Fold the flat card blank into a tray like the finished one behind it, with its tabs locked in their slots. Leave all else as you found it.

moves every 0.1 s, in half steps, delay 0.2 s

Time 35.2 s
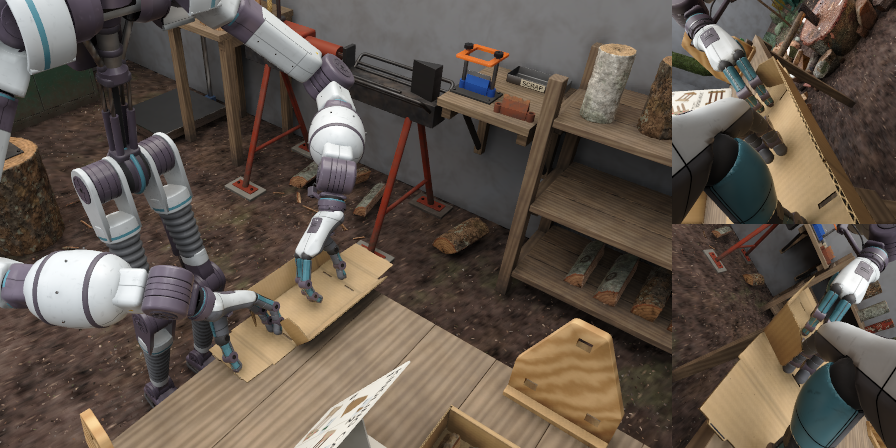C538 R464741451537590478555497583097t521500653i530619654m506615655e322691456 L501740496531590470564503577079t521492654i529393654m505392655e501679641

Rt509501501 L507528495
Ri502484502 Lt502500500
R495522491t510501501i502483502 Li503497501
hold
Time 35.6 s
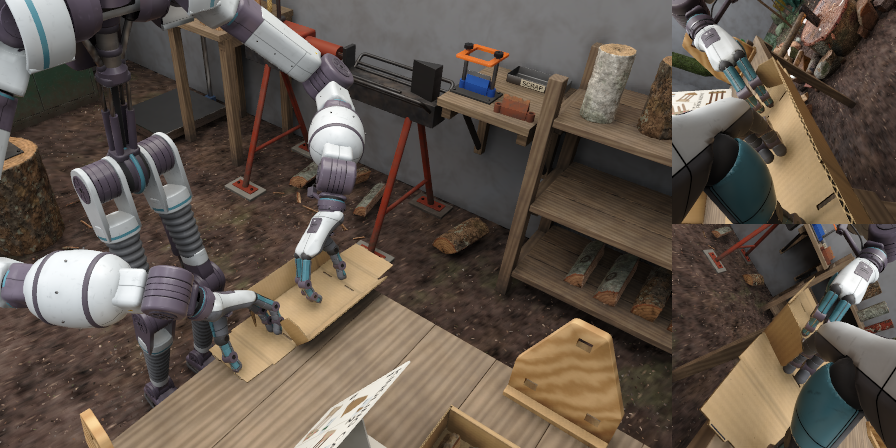C538 R464741451538590478555497583097t520500653i529618654m506615655e322691456 L500740496531590470564503577079t520493653i528393654m505392655e500679641

Rt511502501i503482502 Lt503500500
R495522491t511499501i503485502m500503500
R494514495t511498501 Lt503500500i503496500
R491504498 Li504496500
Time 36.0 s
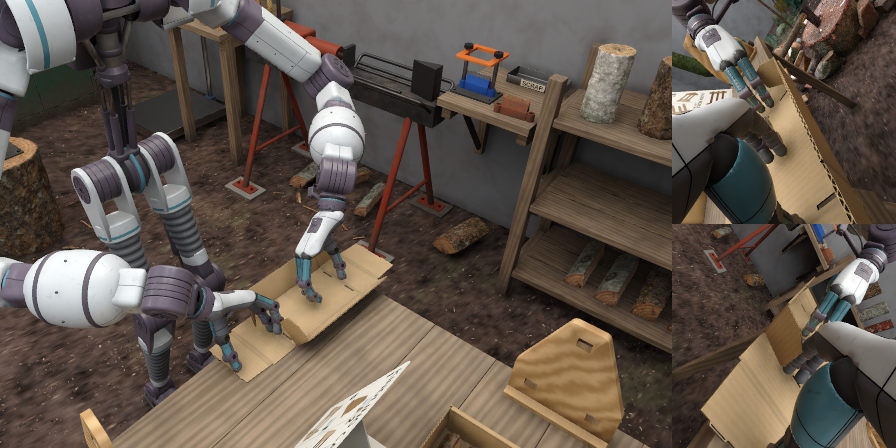C538 R464741451538590478555497583097t520500653i529618655m506615655e322691456 L500740496531590470564504577080t520493653i529393655m505392655e500679641

R491488505t511497500 Lt504500500i504495500
R492468509t500499499i502495500m500499500
R496442512499502504500t493501500i499505499e496490489 Lt503498500
R492424509501506506500t492510501i498503499m500495500e496484486 Lt503498501i503493500
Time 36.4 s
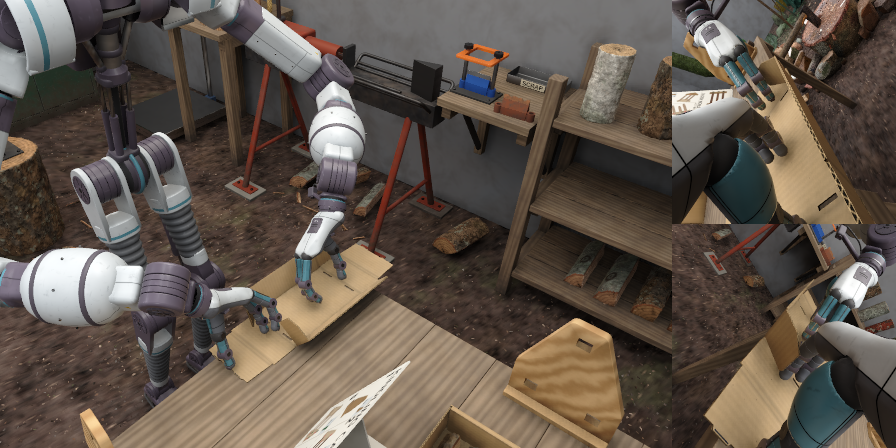C538 R461738453537591479555497583094t530497654i532605656m506618655e320690455 L500740495530590470564504577080t521494653i530394654m505392655e501679641

R471430504501510508500t494501500i499505499m500499500
R447448496501514511500t497502499i499502499m500496500 Lt502498501i502493500
R431492493503514513500t499500499
R433528494504514511500i500501500
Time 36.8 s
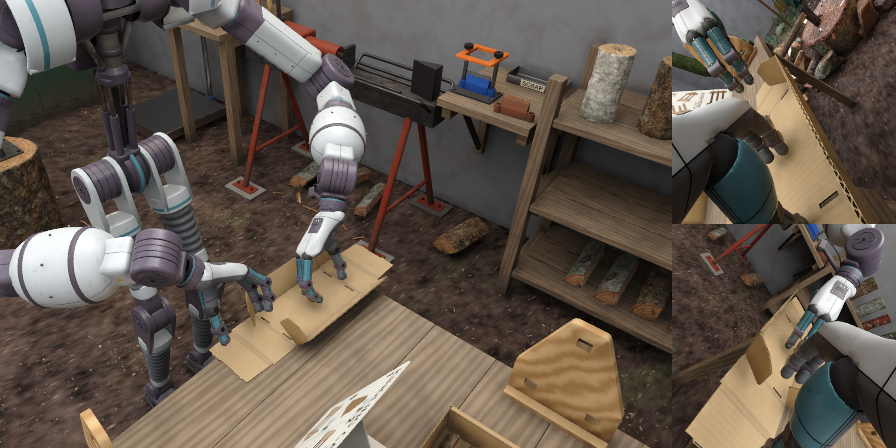C538 R455723454530592476561501579092t522501654i530611655m506615655e316686452 L501740495531590470564503577080t523492653i531393654m505392655e501679641

R453560498502510507500t500505501i500497501m500498500 Lt501498500i501493500
R482572503501506506500t500501500i500501500m500499500
R518562512503502505500i500501500 Lt501498500
R547538518506500508500m500501500
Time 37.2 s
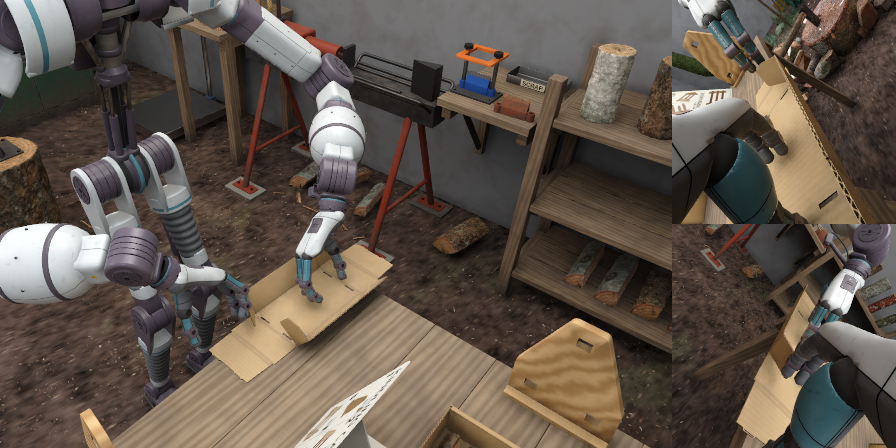C538 R445732454524594475566503575086t522505654i530610655m506612655e307684454 L501740496531590470564503577080t522492653i530393654m505392655e501679641

R565516525508500509500
R571506530510500510500e589536508 Lt501499501i501492501
R567506541510500510500
R554508551510500510500
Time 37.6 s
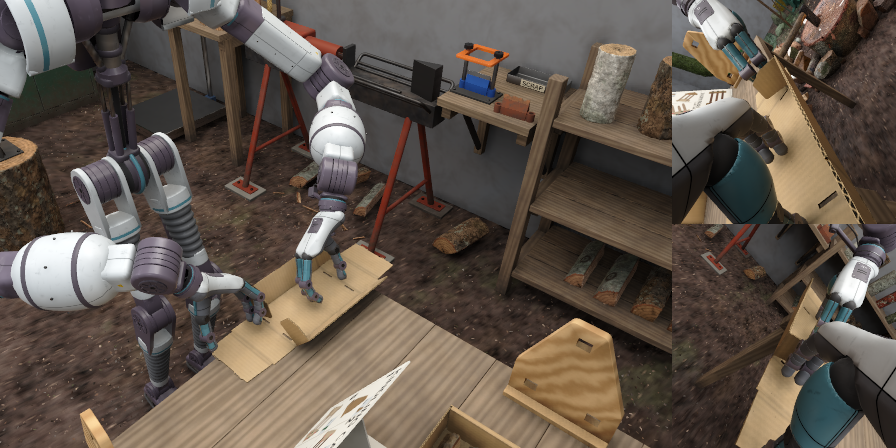C538 R456736459519596480566503575088t521504653i530612655m506612655e321691456 L501740496531590470564503577080t522492653i530392655m505392655e501679641

R527510558508502509500 Li502493499
R507508555506502508500 Lt500498500i501497500m500501500
R496510540505500507500 Lt500492500i500503500m500503500
Lt501485499i500507500m500505499
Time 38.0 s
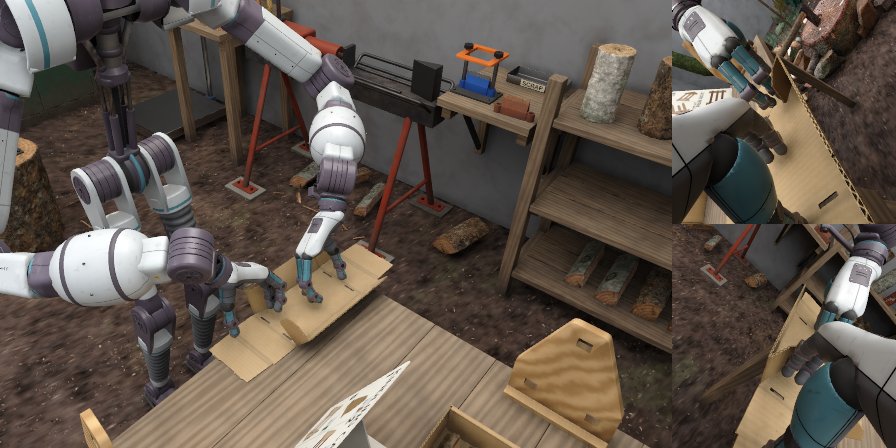C538 R462737470513598484567503574088t521504653i530612655m506613655e330695458 L501740496531590470564503577080t521492654i529391655m505392655e501679641

R504502488 Li501507500
R512498469 Lt502490500i501507500m500502500
R524494448i501501499 Lm500504500
R532494438 Lt502496500i501505500m500503500
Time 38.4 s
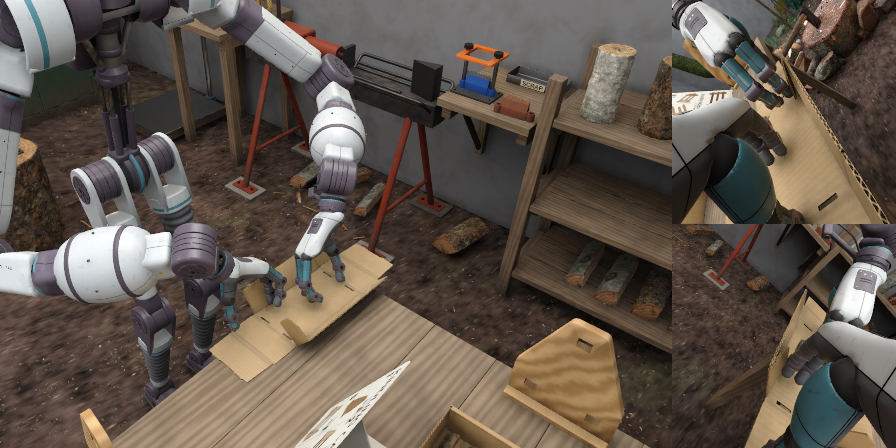C538 R462737471511598486567503574088t521504653i529612655m506613655e332695458 L500740495530590469565504576071t519485653i528392655m506396654e501679641

R542498442 Lt502498500i501504500m500501500
R544502459 Lt502499500i501503500
R532504477i500500501 Lt502500500i501502500
R516504493 Lt502500500m500499500
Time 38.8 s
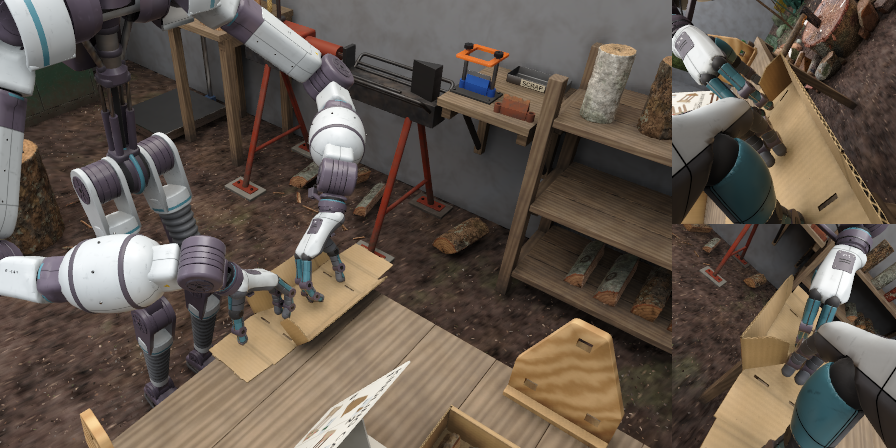C538 R468736461511598486566503575088t521504653i530612654m506613655e337693455 L500740495530590469564504576070t519486653i528393654m506399654e501679641

R506506502496500492500 Lt502501500
R505508509491500485500 Li501502501
R505512517486500476500e458520530 Li501501501m500499500
R508514519483500470500e451524538 Lt502501500
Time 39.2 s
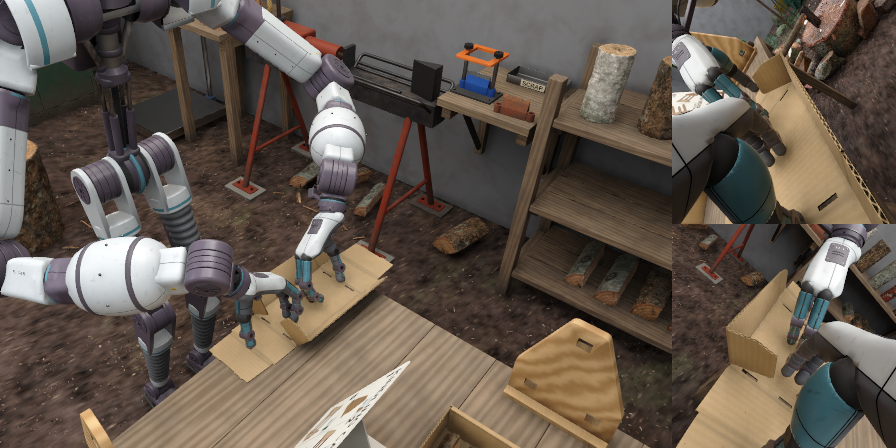C538 R472736460516597483567502575088t521504653i530612655m506613655e339694456 L500740495530590469564504576071t519486653i528393654m506398654e501679641

R506518518485500475500
R507522511490500484500 Lt502502500
R506524502495500491500
R504526498
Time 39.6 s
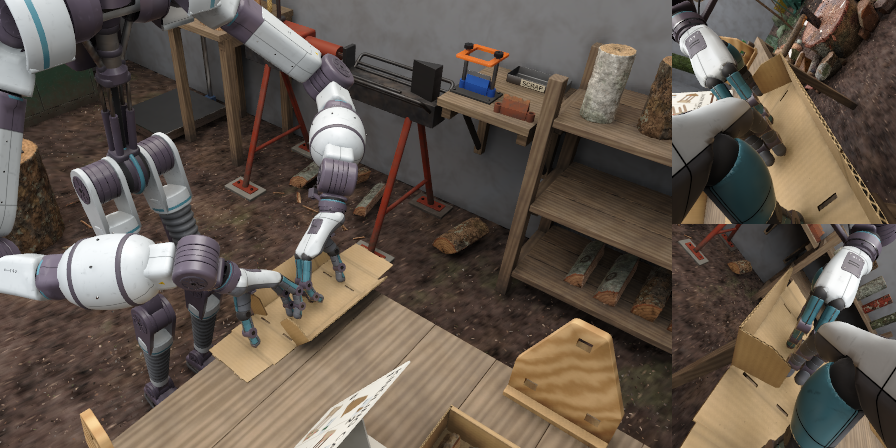C538 R473739463531591474567498575088t521504653i530612655m506613655e331698462 L500740495530590469565505576071t519486653i528393654m506397654e501679641

R503524497
R504524495
R504524495
R505526494
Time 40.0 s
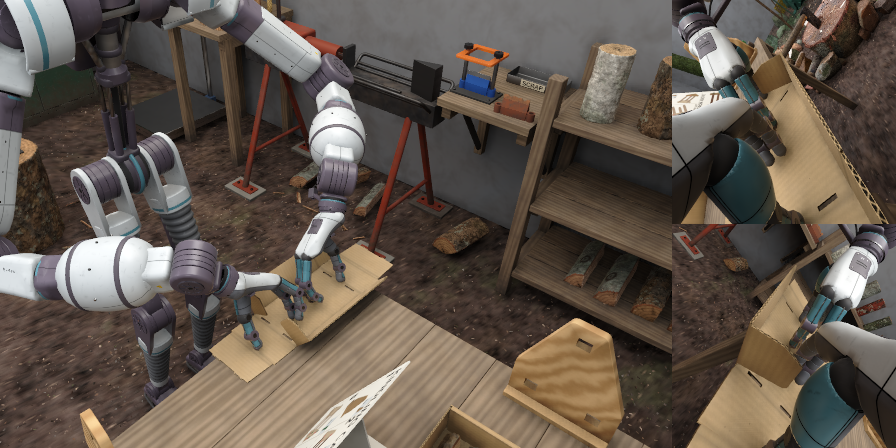C538 R474740464534590474567497575088t521504653i529612655m506613655e330698463 L500740495530590469565505576071t519486653i528393654m506397654e500679641

hold
Ri502501500
Rt502501500
hold
Rt503501500i503501500 L508524499
L508514499t503503501i502500501m500498501
R505526494499500504500i503501500 L509502502t503506501i502498501m500495501
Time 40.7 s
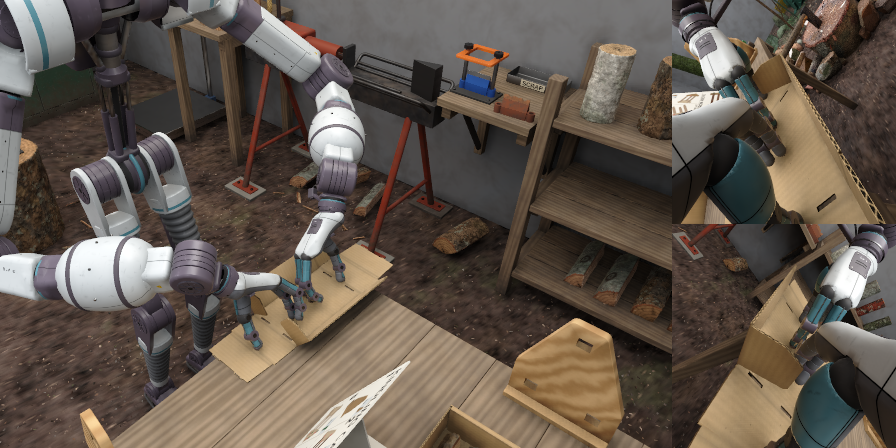C538 R474740464534590474566496575088t520504653i529612654m506613655e330699463 L500740495530590469564505576071t518486653i527393654m506397654e500679641

Rt503500500 L510480503t503508500i502497500m500493500
R504528495t504501501 L518458507506496499500t502505500i502503500m500499500
Ri503501501 L540446512509492505500t501502500i501502500m500499500
R504530495t503501501 L562454522514486511500t500497500i500501500m500502500
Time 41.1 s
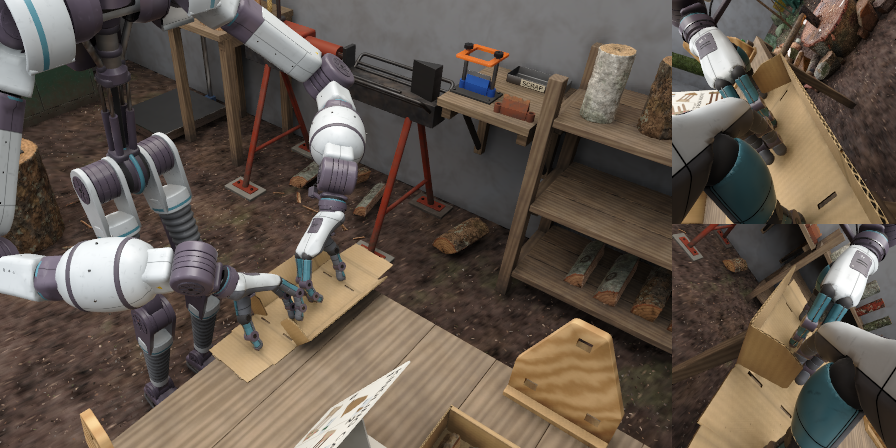C538 R474740464534590474567496575088t521503653i529612654m506613655e330699463 L501738496531590471564503577080t521491653i529391655m505392655e502677642

L584466527517480517500t500497500i500503500m500503500
L595476529519476521500t500495500i500502500m500501500
L605480523521474522500t501488500i500508500m500504499
Ri502502500 L608484516521474522500t500499500i500502500m500502500
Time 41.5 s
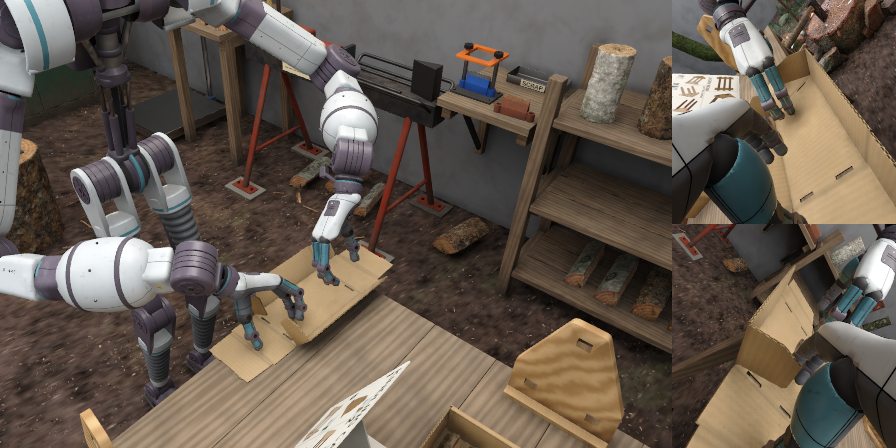C538 R474740463534590474566496575088t521503653i530611655m506613655e330698463 L511729501527594480557501582076t521490653i530393655m506393655e506672642

L611490506521474522500t500495500i500504500m500503500
Ri502503500 L606500496522476520500t499505500i500498500m500501500
L588522487519478518500
L565542481514482514500t500504500
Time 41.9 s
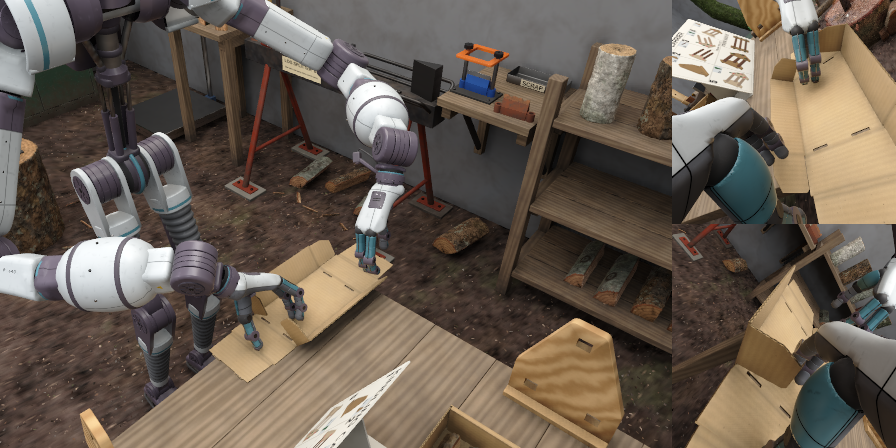C538 R474740464534590474566496575088t521503653i530611654m506613655e330698463 L535725506512599500540495592065t522484653i530399655m506397655e513666634

L529556493509490508500
L497552507503498503500
Rt502502500 L466538529497502500500
L450520542494502501500
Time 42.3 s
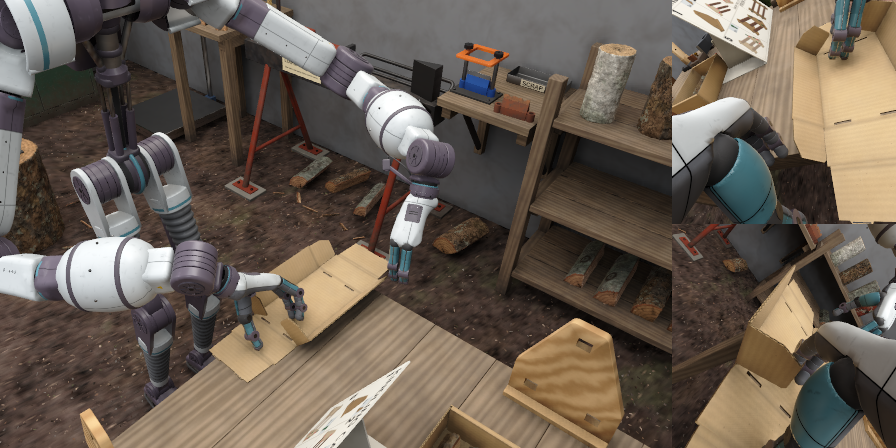C538 R474740463534590474566496575088t521503653i530612654m506613655e330698463 L545731504503600509531490595070t521487653i530397655m506397654e513667626

Ri502503501 L439508543494504501500
L431504534493504502500
L428502516495504503500
Ri502504500 L430502497495504503500e489504527
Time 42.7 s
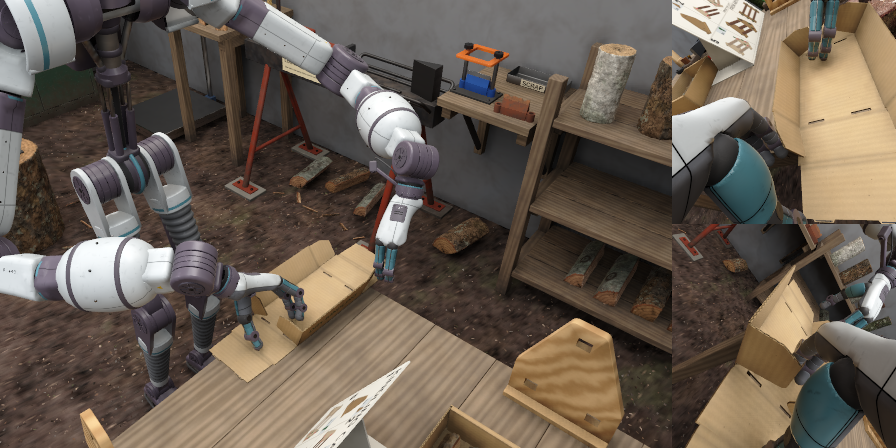C538 R474740463534590474566496575088t521503653i530612655m506613655e330698463 L536735511503600506532493594070t521487653i529397655m506397654e510669636

L435504473495504503500i501500500e493510499
L444510452493504505500
Ri502504499 L458516435493506505500
L477522430495506503500m501497501
